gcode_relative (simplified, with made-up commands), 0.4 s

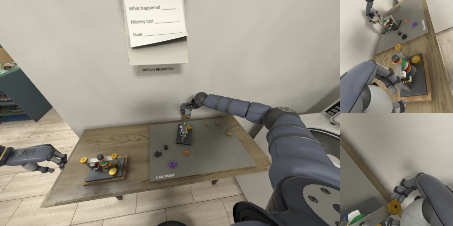R 636 -334 985, -2 -1 -100, 99 10 -2, 34, tips 15 22 124, 24 71 125, 6 72 125, -10 41 64, -22 40 58. L 482 329 1044, 1 -7 -100, -20 98 -7, 18, tips 15 -30 124, 24 -63 126, 6 -63 125, -10 -40 66, -21 -39 60. Base. Camera 129 -30 1509, 71 -27 -65, -35 -94 0

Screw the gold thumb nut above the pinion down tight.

T1 G91 G1 X0.9 Y-0.7 Z-0.3 A0.0 B-0.5 C30.0 S34.2
T1 M100 (ring) 0.0 0.1 1.3
T2 G91 G1 X0.0 Y0.0 Z0.0 A0.0 B0.0 C0.0 S18.3
